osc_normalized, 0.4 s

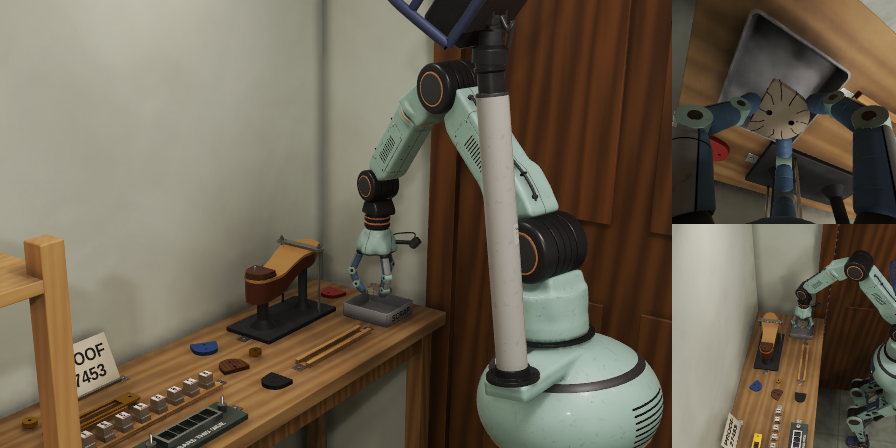R 465 -114 73, 0 0 -100, -10 99 0, 48, tips 0 -32 147, 27 16 146, -27 15 146. Camera -816 1439 827, 64 -71 -29, -74 -67 0

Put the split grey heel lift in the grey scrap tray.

[-0.008, 0.014, -0.151, 0.000, 0.000, 0.000, 0.54, 0.000, 0.000, 0.000, 0.000, 0.000, 0.000, 0.000, 0.000, 0.000]
